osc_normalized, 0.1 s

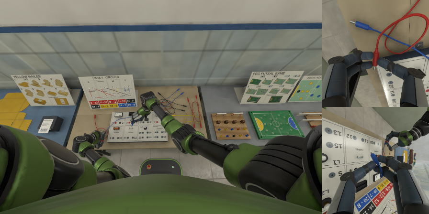R 428 197 159, -39 71 -59, -9 61 79, 0, tips 0 -7 143, 12 13 147, -12 1 143. L 308 445 48, 0 0 -100, 95 -31 0, 7, tips 0 12 128, 12 -12 130, -12 -12 130. Base. Head 0 62. Camera 96 1 1004, 47 0 -88, 0 -100 0

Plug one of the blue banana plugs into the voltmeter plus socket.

[0.000, 0.000, 0.000, 0.000, 0.000, 0.000, 1.00, 0.000, 0.000, 0.000, 0.000, 0.000, 0.000, 0.000, 0.000, 0.000, 0.020, -0.056, 0.030, -0.001, 0.001, -0.014, 1.00, 0.000, 0.000, 0.000, 0.000, 0.000, 0.000, 0.000, 0.000, 0.000, 0.000, 0.000, 0.000, 0.000, 0.000]
